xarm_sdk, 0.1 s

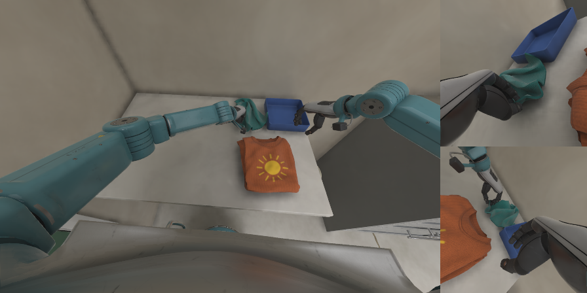R 511 -274 987, 0 0 -100, 87 50 0, 35, tips 15 22 124, 21 72 125, 4 72 125. L 612 -43 877, 17 -8 -98, -89 42 -18, 0, tips 17 -42 122, 21 -57 124, 5 -57 124. Base. Head 5 56. Camera 122 6 1402, 56 4 -83, 8 -100 0
right.set_servo_cartesian([510.8, -273.7, 987.1, 179.9, 0.1, 119.7])
right.set_gripper_position(314)
right.move_thumb(14.6, 21.8, 124.2)
right.move_index(21.2, 72.4, 125.2)
right.move_middle(4.1, 72.1, 125.0)
left.set_servo_cartesian([612.3, -42.7, 876.8, -169.5, 0.1, -115.1])
left.set_gripper_position(0)
left.move_thumb(16.7, -42.2, 122.4)
left.move_index(21.3, -56.9, 124.2)
left.move_middle(4.6, -57.1, 124.3)
base.move(0.0, 0.0, 0.0)
head.move(4.6, 56.1)

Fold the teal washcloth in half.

right.set_gripper_position(315)
right.move_thumb(14.8, 21.6, 124.2)
right.move_index(21.2, 71.8, 125.1)
right.move_middle(4.1, 72.2, 125.0)
left.set_servo_cartesian([612.9, -37.7, 877.8, -169.5, 0.1, -115.2])
left.move_thumb(17.2, -54.3, 117.3)
left.move_index(20.6, -48.2, 121.1)
left.move_middle(4.8, -53.9, 123.0)
head.move(4.5, 56.1)
